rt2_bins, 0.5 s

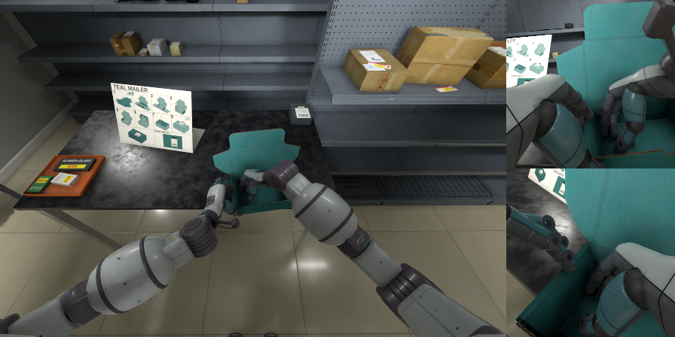R 596 29 756, -22 31 -93, 93 35 -11, 33, tips 21 30 154, 30 87 154, 6 80 152. L 549 75 807, 41 -41 -82, -90 -32 -29, 95, tips 21 4 154, 27 -103 157, 6 -121 154. Base. Head 0 52. Camera 168 -1 1474, 62 0 -78, 0 -100 0

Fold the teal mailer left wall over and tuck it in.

0 128 129 133 128 128 128 159 128 128 128 128 128 128 128 133 129 126 135 115 116 161 139 35 128 128 128 130 115 127 128 128 128 128 128 128 128 128
